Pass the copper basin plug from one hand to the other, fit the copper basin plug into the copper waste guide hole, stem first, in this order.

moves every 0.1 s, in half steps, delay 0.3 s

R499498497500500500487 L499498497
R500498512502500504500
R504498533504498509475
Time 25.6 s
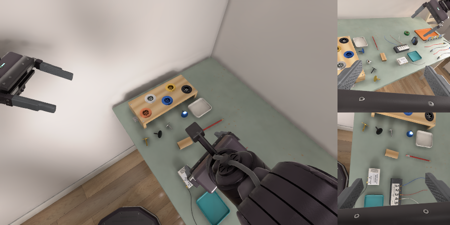C560 R531608281497589546567468567110e577542190 L440585311588547497506482402110e339570251

R505496557505496515500
R506496579508494521462
R510496592508494526500
R511492598510494527477
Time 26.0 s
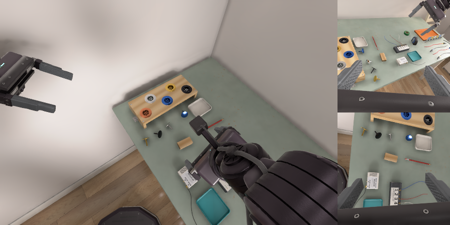C560 R531608289490587548568471567097e578544193 L440585311588547497506482402110e339570251

R509492601511496528500
R510492600511496528487
R510490600511494528500
R510490600510494527488
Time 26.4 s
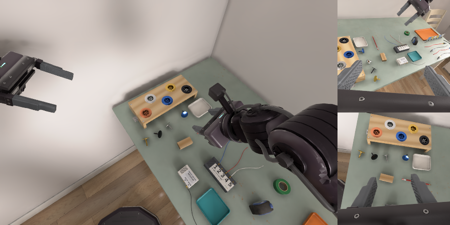C560 R534607311471580552570481569060e580554204 L441585312588547497506482402110e339570251

R511490602510494527500
R511490602511494528487
R510490600511496528500
R510490600510496527500e449516604
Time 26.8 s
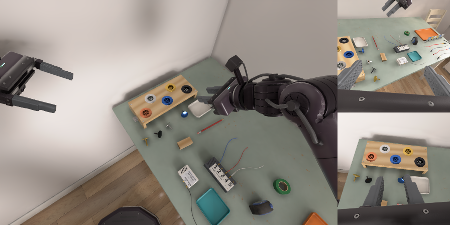C560 R536605334452568555569491571035e577570222 L441585311588547497506482402110e339570251

R507490589509496524500e447492603
R507490574508496521500e445470591
R507494562506498518500e441456586
R508492549506500513497e436454583
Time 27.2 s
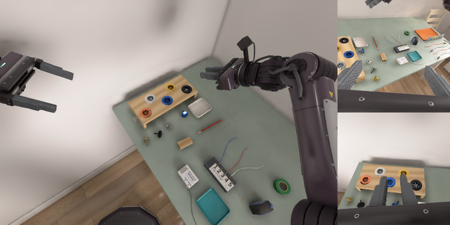C560 R538604356436552557567501574022e566574243 L441585312588547497506482402110e339570250

R504496540504500512500e426456577
R506492529505500508500e431464561
Re460484532
R500494496
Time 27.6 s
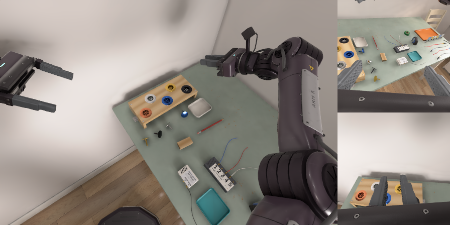C560 R539604368429542556565507576022e553565260 L441585312588547497506482402110e339570250

L499498495
hold
hold
hold
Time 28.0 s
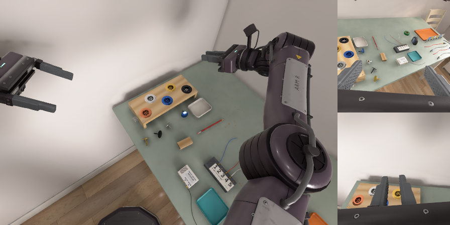C560 R540602371429540557565506576019e549562263 L441585311588547497506482402110e339570250

hold
hold
hold
hold
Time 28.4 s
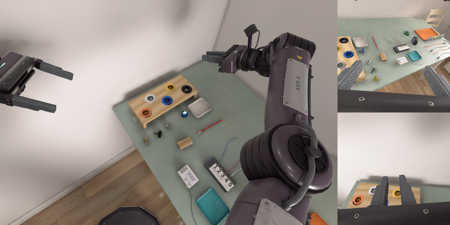C560 R540603371429541557565506576019e549562263 L440585312588547497506482402110e339571250

hold
R496500495 L498502496
R496508495e491510506 L498510496e504510505
R495516492e492520505 L498518496e504518505
R495524492e495528504 L498524499e506526506
R496530495e495534504 L498530499e506532506
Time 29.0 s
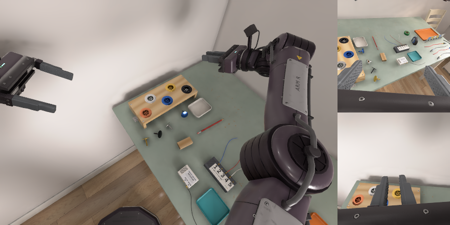C560 R540603371429541557565506576019e548563263 L441585311588547497506482402110e339571250

R496538495e495540504 L499540497e504538505
R495544492e495544504 L498546496e503542502
R495546492e495544504 L498546496e503542502
R495540492e495542504 L498540496e504538505
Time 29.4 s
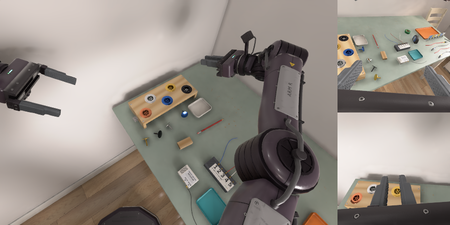C560 R541610371429541557565506576019e548570264 L441592312588547497506482402110e339579250

R495534492e495540504 L498536496e504536505
R496534495e496540502 L498536496e504538505
R496536495e496540502 L499538497e504540505
R497534493e495540504 L499536497e504538505
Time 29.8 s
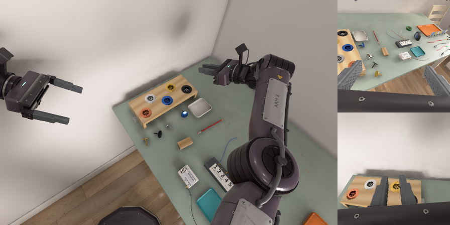C560 R540620371429541557565506576019e548580264 L440602311588547497506482402110e338588250

R497536493e495542504 L499538497e504540505
R494540494e495544504 L498540496e504542505
R495538492e495542504 L498540496e504542505
R497538493e495542504 L498540499e504540505
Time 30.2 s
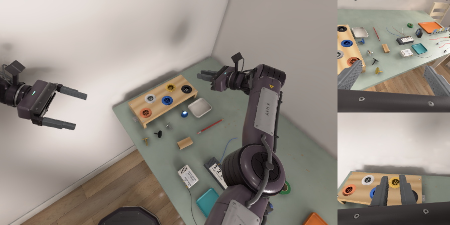C560 R541628371429541557565506576019e548589263 L441611311588547497506482402110e339596250

R496540495e495544504 L499542497e504542505
R494540494e496544502 L499540497e504542505
R494540494e496544502 L498540496e504542505
R497538493e495542504 L497538498e504540505
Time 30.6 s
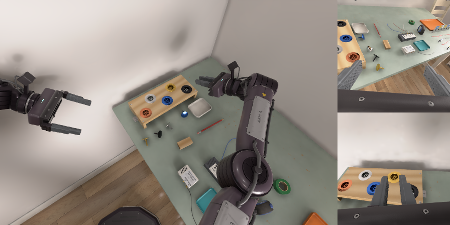C560 R541638371429541557565506576019e548598264 L441620311588547497506482402110e339606250

R497538493e495542504 L498540496e504540505
R497536493e495540504 L499538497e504540505
R497538493e496542502 L499540497e504540505
R496538495e496542502 L499540497e504540505
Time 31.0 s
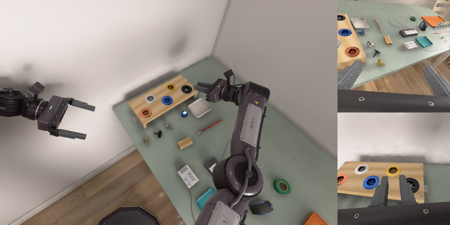C560 R540647371429541557565506576019e548607264 L440629311588547497506482402110e339615250

R496540495e495542504 L498540496e502540504
R496536495e495540504 L497538498e504538505
R496534495e496540502 L498536499e504538505
R497536493e496542502 L499538497e504540505
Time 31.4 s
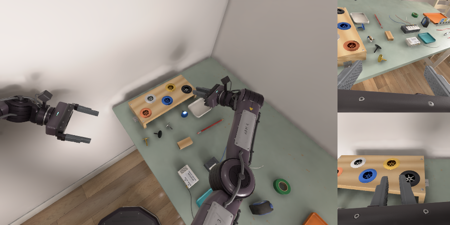C560 R540656371429541557565506576019e548616264 L441639311588547497506482402110e339624250

R497538493e495542504 L499538497e504540505
R496538495e495542504 L499538497e502540504
R494538494e496544502 L499540497e502542504
R496536495e496544502 L497540498e504542505
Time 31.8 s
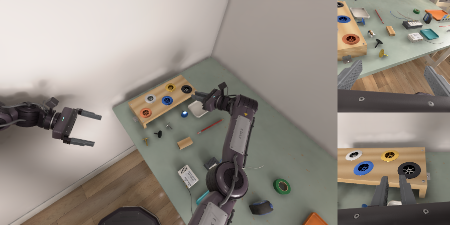C560 R541665371429541557565506576019e548625264 L441648311588547497506482402110e339633250

R499532495e496540502 L497532498e504540505
R497524493e496534502 L499524497e504534505
R496516495e496522502 L499518497e504522505
R496508495e496512502 L499510497e504510505
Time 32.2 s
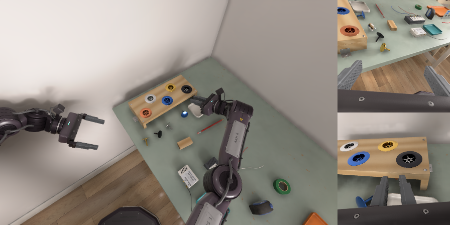C560 R540674371429541557565506576019e548634264 L440656311588547497506482402110e339642250

hold
hold
hold
R492508498501498498500
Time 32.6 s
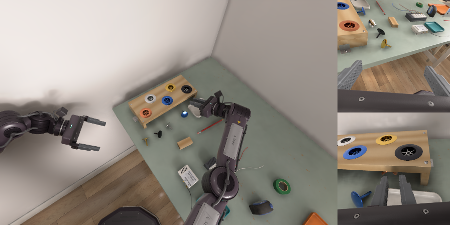C560 R540677371429541557565506576019e548637263 L441660311588547497506482402110e339645251

R486516501
R481518505501498498500
R480516506502498497500
R478512510
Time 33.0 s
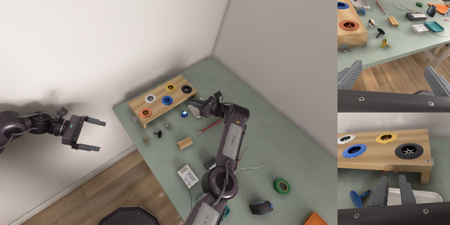C560 R539679371429541557564505577019e547638264 L441660311588547497506482402110e339645251

R477510512
R477510512
R479508511
R481506507e490508505
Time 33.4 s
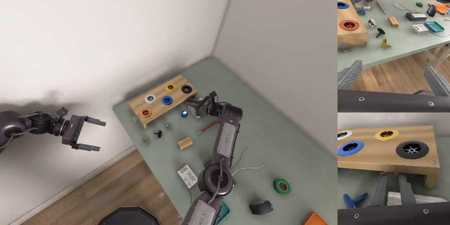C560 R535683374429542556563504577019e544639266 L441660311588547497506482402110e339645251

R484506504e496508502
R490504501
R490502501
R493500500
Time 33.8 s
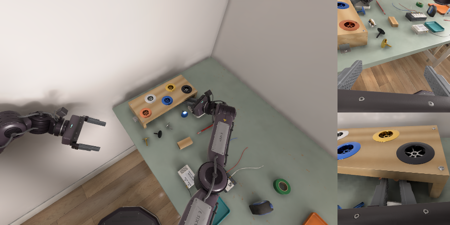C560 R531685377429542556563504577019e542641267 L440660311588547497506482402110e339645251

R494500499
hold
hold
R497498493
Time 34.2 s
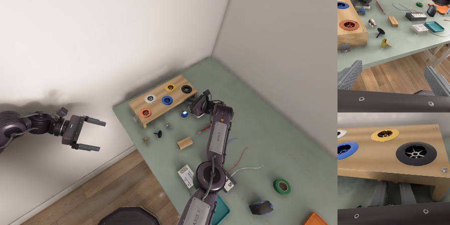C560 R530685378429542556563504577019e541641268 L440660311588547497506482402110e339645251

hold
R496498495500500500481
hold
hold
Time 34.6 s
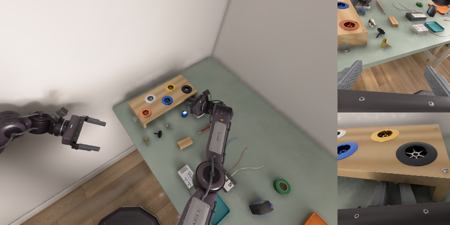C560 R530686378429541556563504577019e541641268 L440660311588547497506482402110e339645251

hold
hold
hold
hold
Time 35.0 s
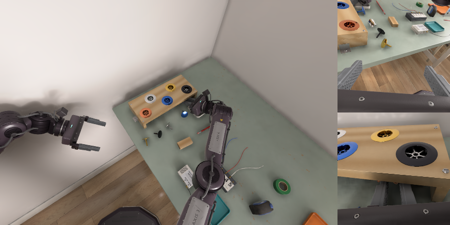C560 R530686379429542556563504577008e541641268 L440660311588547497506482402110e339645251

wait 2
R500496488502498497500
R500494484505496491500
R500494477506492483500
R499494471505490473500
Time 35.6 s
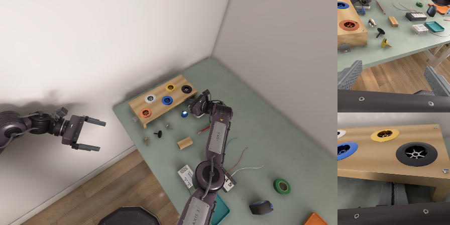C560 R530686378429542556563504577002e541641268 L440660311588547497506482402110e339645251

R499494467501488468500
R498494464497488466500
R498494464495488466500
R499494467492488467500
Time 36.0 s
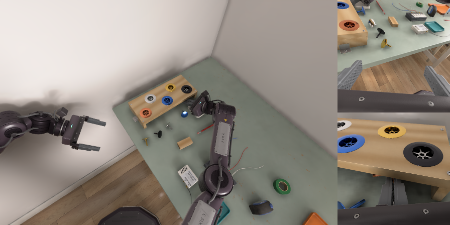C560 R531685374433551554558491581002e549638263 L441660311588547497506482402110e339645251

R501490471488492469500
R502488473487498476500
R506484478489510484500
R510480480491520492500
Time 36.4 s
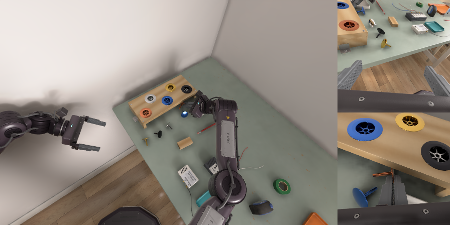C560 R531684368443569545547481586002e551630261 L441660311588547497506482402110e339645251

R514474485494524499500
R512470491497524501500
R510466495503516502500
R508462495511506502500
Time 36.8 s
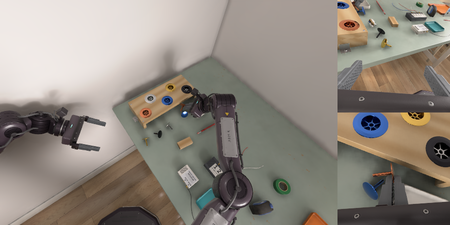C560 R534680364455578544553483583002e556628257 L440660311588547497506482402110e339645251

R508462495513496501500
R506464494516490500500
R502476497512492500500
hold
